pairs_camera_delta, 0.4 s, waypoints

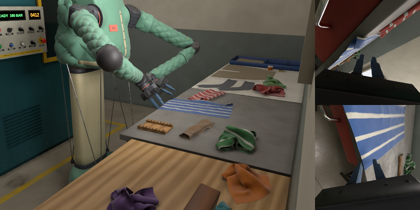R 12 -2 1793, 63 78 -2, 67 -56 -48, 31. L 94 -88 1948, 73 43 -53, 57 -81 13, 22. Base. Camera 1393, 2 -95 -32

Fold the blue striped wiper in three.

R: position x=+1 y=+3 z=+0 rotation rx=-0.1 ry=+0.1 rz=-0.4 | L: position x=-25 y=+10 z=+6 rotation rx=+5.7 ry=+10.5 rz=-13.8 | base forward=+0 left=+0 turn_left=+0.0
